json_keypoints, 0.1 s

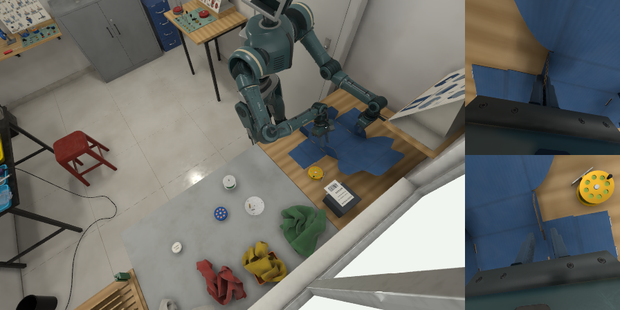R 482 -110 80, 44 -12 -89, -28 -96 -1, 30. L 598 86 62, 0 0 -100, -27 -96 -1, 2. Base. Camera 601 -867 1116, -40 33 -86, 77 63 -11
{"right": {"points": [428.9, -95.3, 186.5, 489.3, -85.5, 80.2, 475.2, -134.0, 79.7]}, "left": {"points": [597.6, 85.8, 182.1, 594.9, 75.6, 62.0, 600.9, 97.1, 62.1]}, "base": [0.0, 0.0, 0.000]}

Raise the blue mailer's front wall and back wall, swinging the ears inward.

{"right": {"points": [384.7, -83.2, 185.7, 439.8, -71.2, 76.6, 425.2, -121.1, 76.2]}, "left": {"points": [597.2, 86.0, 181.3, 595.6, 76.4, 61.3, 601.0, 95.7, 61.4]}, "base": [-0.1, -0.1, 0.000]}
